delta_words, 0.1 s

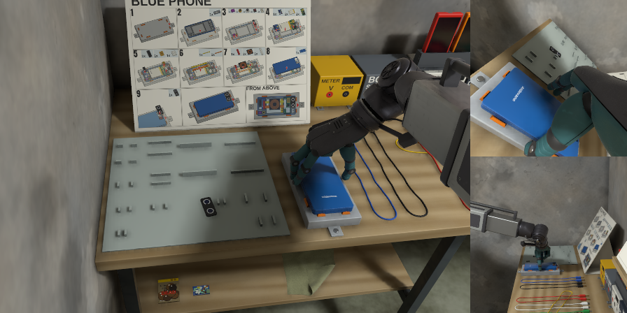R 200 547 593, -2 100 3, -99 -1 -15, 90, tips 15 -5 122, 24 99 120, 6 100 123, -8 31 77, -18 32 69. Base. Camera 588, 4 65 76, 100 -6 0

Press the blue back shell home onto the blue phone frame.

R right 1 up 11 tipaway 0 open 1t500500500i500500500m500500500r500500500l500500501 B500500500
